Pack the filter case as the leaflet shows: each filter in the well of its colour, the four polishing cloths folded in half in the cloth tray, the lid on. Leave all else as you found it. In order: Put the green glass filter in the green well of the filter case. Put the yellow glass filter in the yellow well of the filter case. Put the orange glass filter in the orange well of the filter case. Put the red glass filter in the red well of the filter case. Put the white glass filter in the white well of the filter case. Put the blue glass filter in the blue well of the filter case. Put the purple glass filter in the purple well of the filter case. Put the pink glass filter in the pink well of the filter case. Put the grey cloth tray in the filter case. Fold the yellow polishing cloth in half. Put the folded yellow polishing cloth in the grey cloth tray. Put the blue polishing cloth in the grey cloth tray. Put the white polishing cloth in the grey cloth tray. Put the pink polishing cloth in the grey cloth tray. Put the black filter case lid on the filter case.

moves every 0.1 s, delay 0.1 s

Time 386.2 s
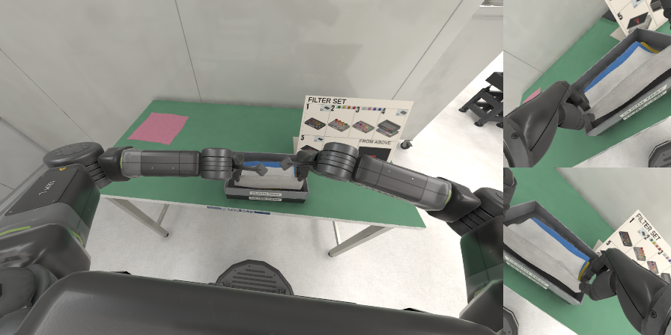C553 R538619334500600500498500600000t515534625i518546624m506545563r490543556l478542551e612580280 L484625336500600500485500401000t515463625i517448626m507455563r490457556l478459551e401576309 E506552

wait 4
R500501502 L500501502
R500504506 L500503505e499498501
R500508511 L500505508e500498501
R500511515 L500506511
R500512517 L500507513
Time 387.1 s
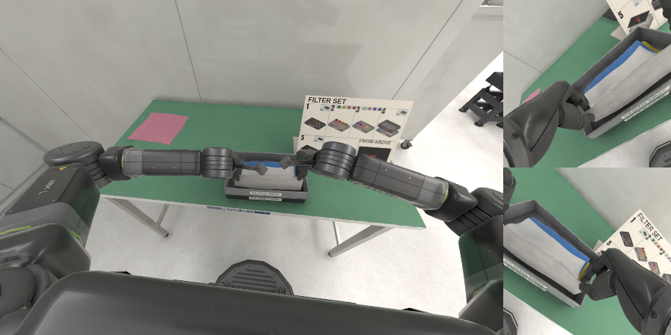C553 R538621336500600500498500600000t515534625i518546624m506545563r490543556l478542551e611581280 L484626338500600500485500401000t515463625i517448626m507455563r490457556l478459551e401576309 E506552

R499513518 L500508514
R500512518e495501506 L500507514
R501511518 L501506514
R501509518 L501505514
R501509518 L501504515
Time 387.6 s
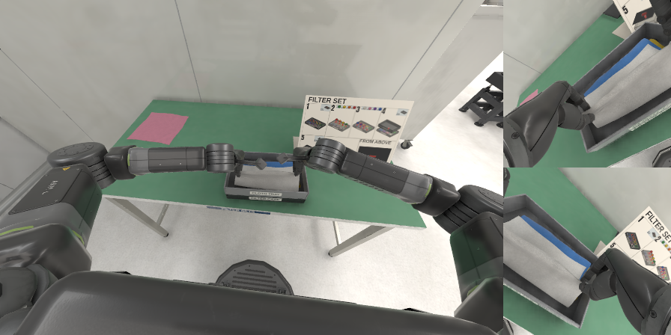C553 R538627345500600500498500600000t515534625i518546624m506545563r490543556l478542551e608582282 L485630345500600500485500401000t515463625i517448626m507455563r490457556l478459551e402577309 E506552

R501509519 L501505515
R501509519 L501505515
R501509515 L500505512
R501510510 L500506508e502499501
R500510504 L500507503
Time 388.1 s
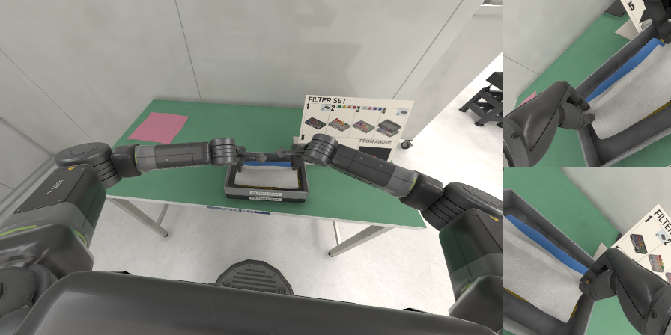C553 R539632355500600500498500600000t515534625i518546624m506545563r490543556l478542551e605583285 L485633353500600500485500401000t515463625i517448626m507455563r490457556l478459551e404578310 E506552

R500509499 L500507499
R500509497 L499507496
R499507496 L499506496
hold
hold
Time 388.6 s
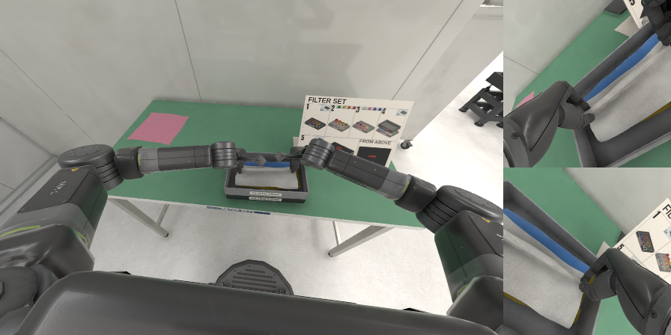C553 R538638356500600500498500600000t515534625i518546624m506545563r490543556l478542551e604586284 L485637353500600500485500401000t515463625i516448626m507455563r490457556l478459551e404579309 E506552

L500499499
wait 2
R501499500t503521493i503484492m500500501r499500501l500500501 L500499500t502479491i504520491m500500501r500500501
R501499501t501507497i500501499m500499505r500499502l500500503 L500499501t501494497i501504498m500501505r500502503l500501501
R500499502t500491500i497524503m500498508r500498505l501498507 L500499502t500512499i499484500m500502508r500501505l501502506
R500499502t501485500i498528502m500500506r500498508l500498504 Lt500518500i499478500m500500506r500501505l501502507
R500499502t501484500i498524500m500500503l500499502 L500499501t500519500i499478499m500500503r500501504
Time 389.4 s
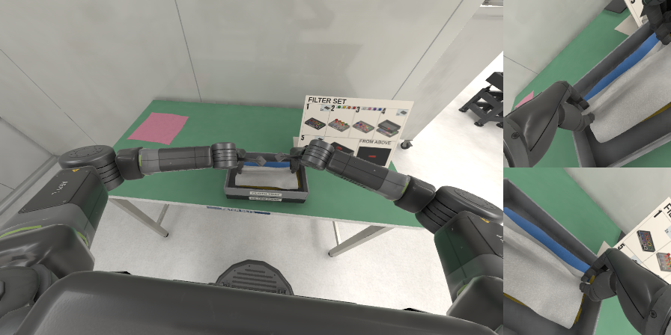C553 R539638356500600500498500600000t515534624i517552625m506544568r490542558l478541554e604586284 L485638353500600500485500401000t515464624i516445625m507456568r490459559l478460553e405579309 E506552

R500499501t500492500i499510499m500500502r500499505l500500502 L500499501t500510500i499490499m500500502r500500502l500500503
R500499501m500500502r500500502 L500499502t500503500m500500504r500500502
R500499501m500500503r500500501 L500499502r500500502
R500499502i500499500l501500501 L500499502
R499499502 L500499501r500500502
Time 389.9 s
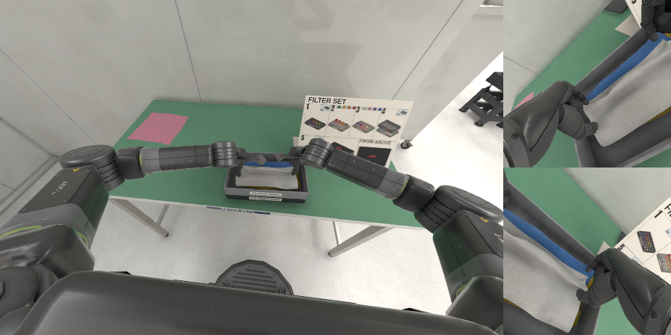C553 R539638357500600500498500600025t515519624i515575625m506544572r490541566l478540558e603586285 L485638354500600500485500401026t515481624i515425625m507456573r490459564l478461559e405579310 E506552

R499499502m500500501 L500499501r500501501
R500499501l500499501 L500499501r500501501
R500499501 L500499502
R500499501
R500496501 L500496500
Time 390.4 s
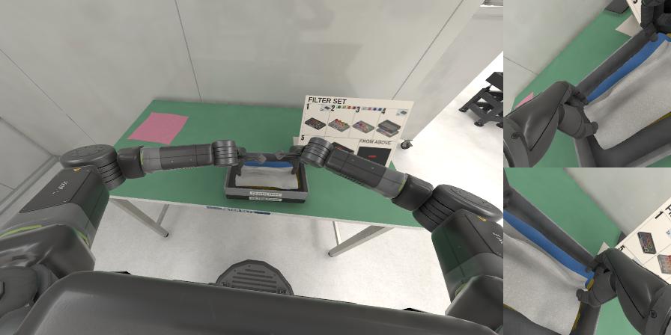C553 R539638358500600500498500600025t515519624i515574625m506543574r490541566l479539559e603586285 L485638356500600500485500401026t515481624i515425625m507456574r490460566l479461559e405579310 E506552

R500492500 L500492500
R500487499 L499487500
R500484500 L499483500
R500479501 L500479501
R500475502e502487506 L501476502
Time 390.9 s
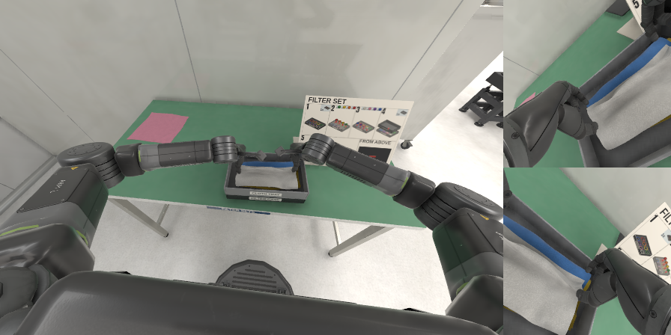C553 R539634359500600500498500600025t515519624i515574625m506543574r490541566l478539559e603585286 L485634356500600500485500401026t515481624i515425625m507456574r490460566l479461559e405578310 E506552

R500474502 L500475502e499485505
R500475502 L500474502
R500479501 L500478501
R500484501 L500484500
R500491500 L500491500
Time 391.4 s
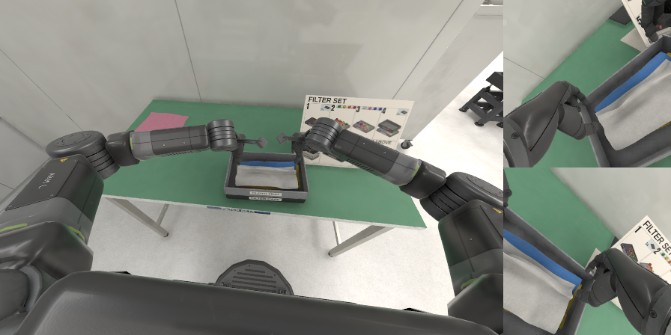C553 R539622360500600500498500600025t515519624i515574625m506543574r490541566l478539559e604579288 L485622358500600500485500401026t515481624i515425625m507456574r490460566l479461559e405571312 E506552

R500496499
hold
hold
R500502497
R499506494500501500500e500500497
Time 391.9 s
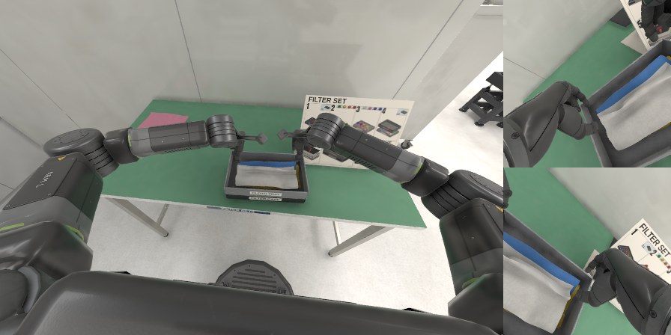C553 R539620360500600500498500600025t515519624i515574625m506543574r490541566l478539559e604578289 L485620358500600500485500401026t515481624i515425625m507456574r490460566l479461559e405570312 E506552

R499513489
R498516486500502500500
R498521484499503500500
R498520484
R499519486500502500500
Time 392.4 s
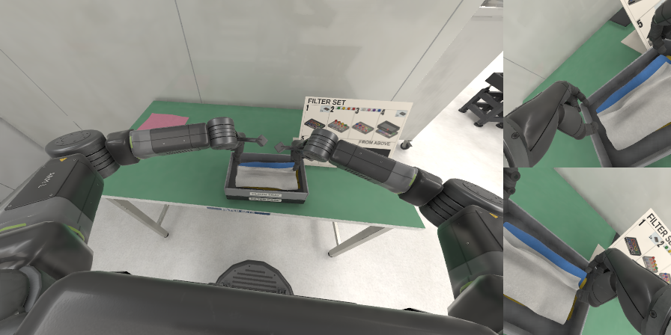C553 R538630355500600499501501600025t515519624i515574625m506543574r490541566l478539559e604582286 L485621358500600500485500401026t515481624i515425625m507456574r490460566l479461559e405571312 E506552

R499516489500502500500
R499513493
R499511496
R500511497
R500510498
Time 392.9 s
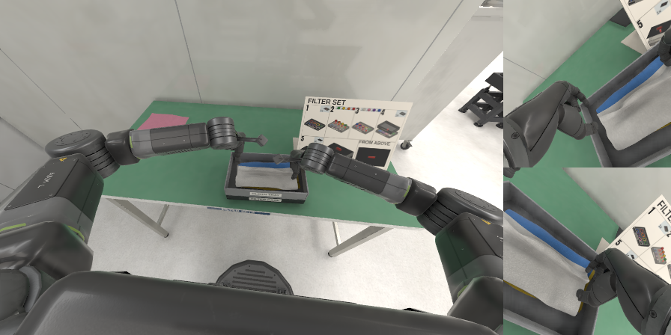C553 R538637351500600499503501600025t515519624i515574625m506543574r490541566l478539559e604586284 L486621358500600500485500401026t515481624i515425625m507456574r490460566l479461559e405571312 E506552

R500510499
R499509499
R500509499
R500507499
R500504499
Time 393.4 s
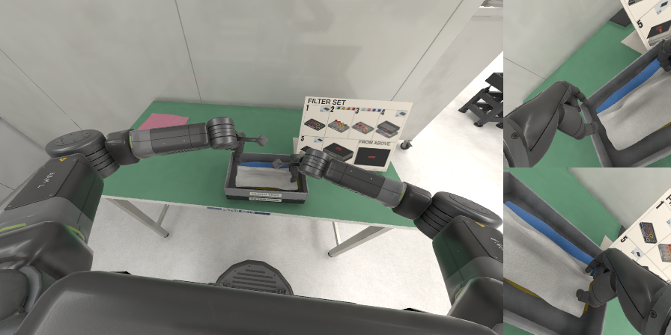C553 R538643351500600499503501600025t515519624i515574625m506543574r490541566l478539559e604589283 L486621358500600500485500401026t515481624i515425625m507456574r490460566l479461559e405571312 E506552

hold
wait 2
R500500500t500497500i500503500
R500500501t500490500i500510500
R500499501t500489500i500511500
R500499502t501490500i501510500
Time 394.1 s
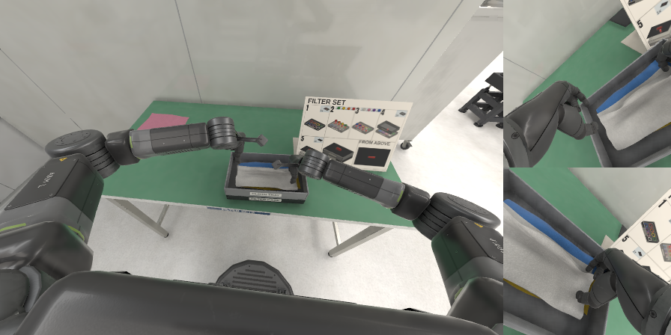C553 R538644351500600499503501600033t515514624i515580625m506544574r490541566l478539559e603590282 L486621358500600500485500401026t515481624i515425625m507456574r490460566l479461559e405571312 E506552

R500499502t501493500i501506500
R500499502i500499500
R500499502t500502500
Rt500514500i500489500m500500498r500500498l500500499
Rt501523498i501482499m500500497r500500497l501500497
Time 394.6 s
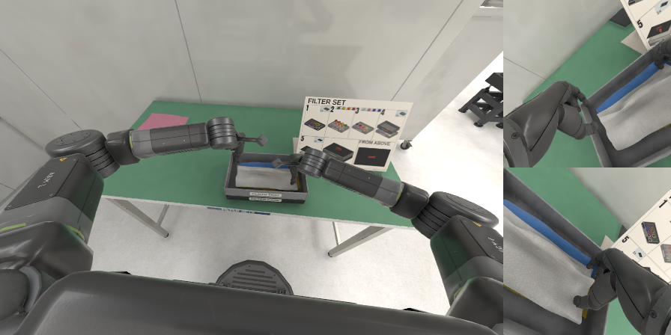C553 R538644353500600499503501600042t515507624i515585625m506544574r490541566l478539559e603589283 L486621358500600500485500401026t515481624i515425625m507456574r490460566l479461559e405571312 E506552

R500499500t501525496i501479497m500500497r500500497
Rt501516497i501487497m500500497r500500497l501501497
Rt500507499i500495499m500500497r500500497
Rt499500501i499501501m500500497r500500497l501501498
Rt499497502i499503502m500500497r500500497l500500498
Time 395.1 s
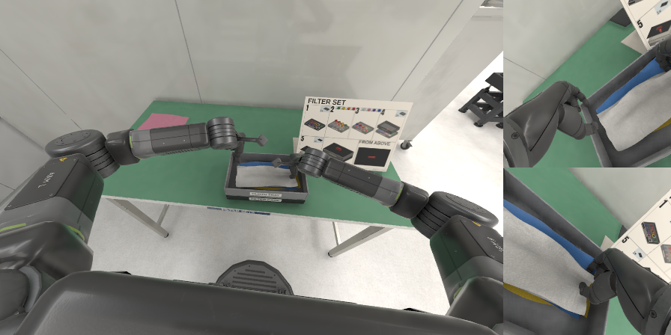C553 R538644353500600499503501600005t516533622i516563623m506544569r490540561l479540555e603589283 L486621358500600500485500401026t515481624i515425625m507456574r490460566l479461559e405571312 E506552

Rm500500497r500501498l500501498
Rm500500499l500501499
Rm500500501r500501501l500500501
Rm500500503r500500502l500499502
Rm500500503r500500503l500499503
Rt500499500i500501500m500500503
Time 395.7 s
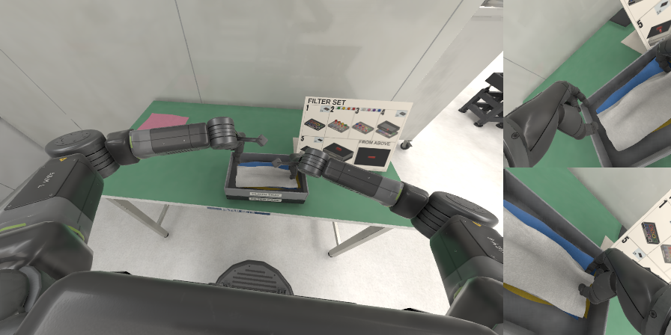C553 R538644353500600499503501600009t515531623i516566625m507544568r490541560l478540555e603589283 L486621358500600500485500401026t515481624i515425625m507456574r490460566l479461559e405571312 E506552

Rt500498501r500500502l501500502
Rm500500502r500499502
Rm500500502l500500502
hold
Rr500500501
hold
Rt500498500i500502500m500500501
Rt499490501i499508501r500500501
Rt499481501i499516501m500500502l500500501
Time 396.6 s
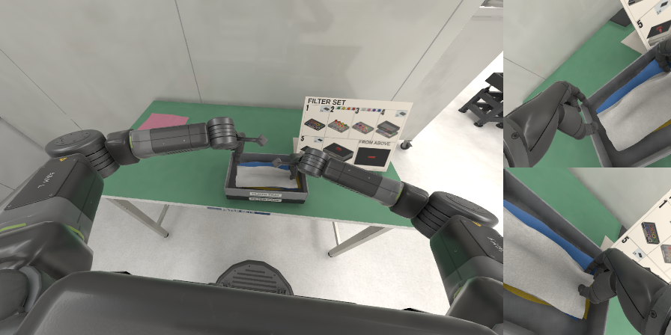C553 R538644353500600499503501600013t515528624i516569625m507543573r490540564l478540558e603589283 L486621358500600500485500401026t515481624i515425625m507456574r490460566l479461559e405571312 E506552

Rt500480500i500517500r500500501
Rt500483499
Rt501488499l501499501
Rt501492499i500503500
hold
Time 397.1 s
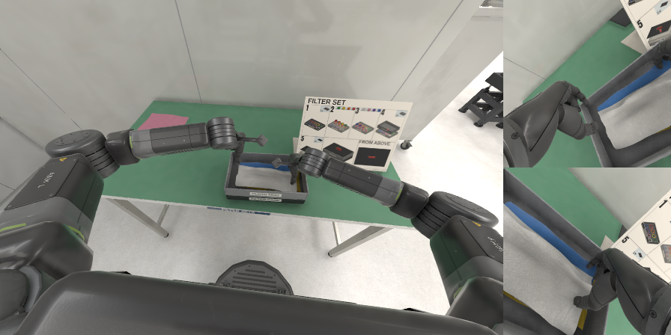C553 R538644353500600499503501600046t515504624i515586625m507543574r490540566l479539560e603589283 L486621358500600500485500401026t515481624i515425625m507456574r490460566l479461559e405571312 E506552

Ri499502500
Rt500502500
R500498499t499504500
Rt499504501
hold
Ri501499500
Rt500501500
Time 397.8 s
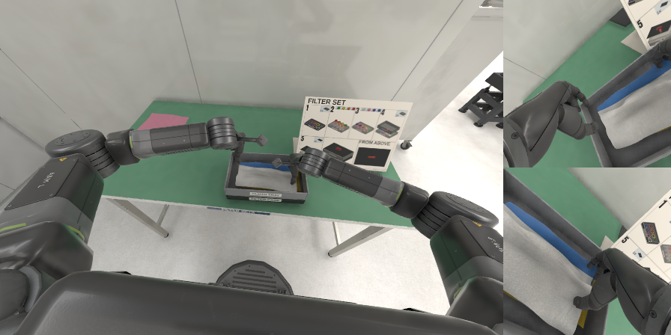C553 R538643353500600499503501600046t515505625i514588625m507543574r490540566l479539560e603589283 L486621358500600500485500401026t515481624i515425625m507456574r490460566l479461559e405571312 E506552

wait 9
R500497499e499496503
R500495499
R500493499
R500492499
R500486499
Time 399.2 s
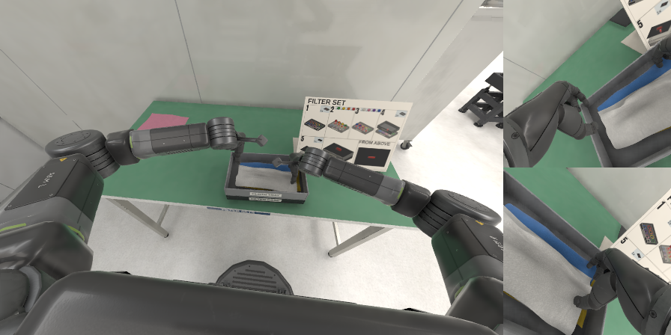C553 R538642353500600499503501600044t515506625i515587625m507543574r490540566l479539560e603588283 L486621358500600500485500401026t515481624i515425625m507456574r490460566l479461559e405571312 E506552

R500479499
R500475499
R500474500
R500474499
R499475499
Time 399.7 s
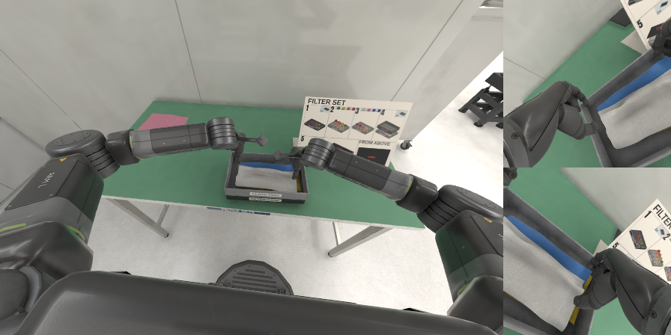C553 R538633353500600499503501600044t515506625i515587625m507543574r490540566l479539560e604585285 L486621358500600500485500401026t515481624i515425625m507456574r490460566l479461559e405571312 E506552

R499483499
hold
hold
hold
L500503499
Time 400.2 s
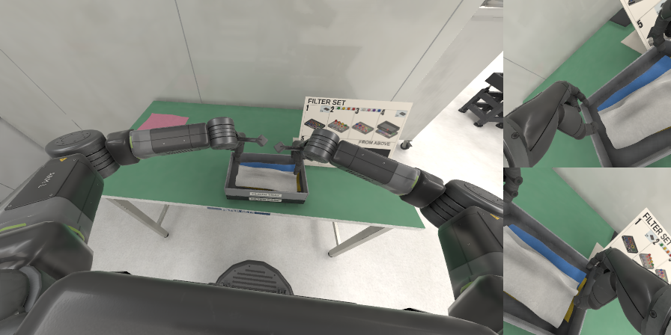C553 R538626353500600499503501600044t515506625i515587625m507543574r490540566l479539560e605582286 L486621358500600500485500401026t515481624i515425625m507456574r490460566l479461559e405571312 E506552

L501507499
L501514500
L502519501
L502523501
L502522501
